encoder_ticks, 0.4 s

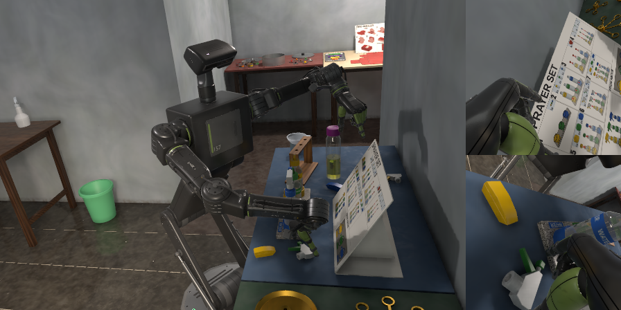R joints 70 8 -75 46 103 -101 -134, 491 -33 831, 5 23 -97, -98 22 0, 68, tips 15 -10 124, 15 102 125, 6 44 75, -10 40 66, -22 39 59. L joints 116 75 -92 120 84 -72 35, 452 290 1111, 8 -2 -100, -97 21 -8, 64, tips 15 7 125, 15 -100 125, 6 -44 74, -10 -40 66, -22 -39 59. Torso joints 405. Base. Camera 1171 -823 1642, -71 57 -41, 66 75 -11
2845,2141,1195,2575,3225,904,527,68,15,-10,124,15,102,125,6,44,75,-10,40,66,-22,39,59,3369,2902,1004,3409,3009,1231,2446,64,15,7,125,15,-100,125,6,-44,74,-10,-40,66,-22,-39,59,405,0,0,2048

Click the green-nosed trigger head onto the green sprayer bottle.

2834,2131,1193,2555,3214,914,510,67,15,-10,124,15,103,125,6,44,75,-10,40,66,-21,39,58,3369,2902,1004,3409,3009,1231,2446,63,15,7,125,15,-100,126,6,-44,74,-10,-40,66,-21,-39,59,405,0,0,2048
